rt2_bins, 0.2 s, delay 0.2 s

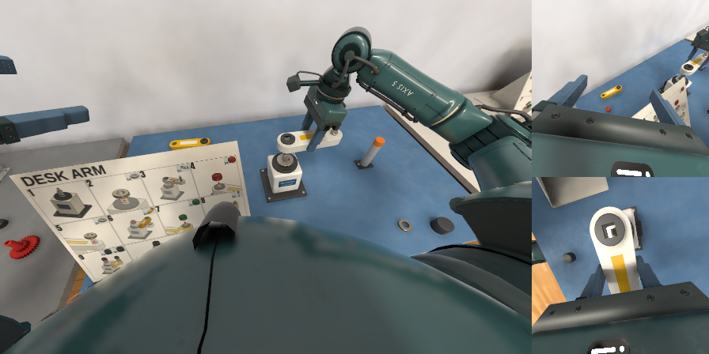R 435 -199 198, 1 20 -98, 100 0 1, 52. L 392 239 402, 80 -46 -39, -59 -73 -34, 110. Base. Head -12 54. Camera 101 -15 528, 57 -12 -81, -20 -98 0

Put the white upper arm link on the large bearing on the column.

0 128 127 118 128 128 128 158 128 128 128 128 128 128 0 128 128 128 128 128
